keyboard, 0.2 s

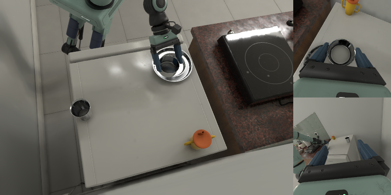R -519 448 691, 58 7 -81, -81 20 -56, 94. L 134 661 411, 32 69 -66, -90 0 -44, 83. Camera 768, 6 92 38, 100 -7 0

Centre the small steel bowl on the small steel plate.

L> d15 f12 w27 q2 x10
